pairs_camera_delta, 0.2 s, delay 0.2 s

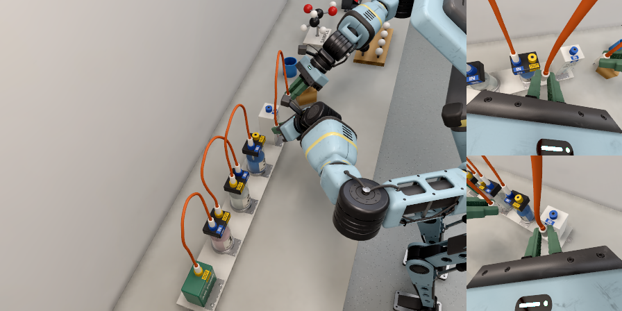R 186 -197 1304, -64 65 41, -33 -71 63, 14. L 138 -83 1220, -45 5 89, 73 -55 40, 14. Base. Camera 1103, -12 -64 -76

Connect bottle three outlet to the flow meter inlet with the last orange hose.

R: position x=-23 y=+9 z=-8 rotation rx=-1.9 ry=+0.1 rz=+1.6 grip=-14 | L: position x=-18 y=-3 z=+0 rotation rx=+1.7 ry=-0.8 rz=-1.5 grip=-14 | base forward=+0 left=+0 turn_left=+0.0
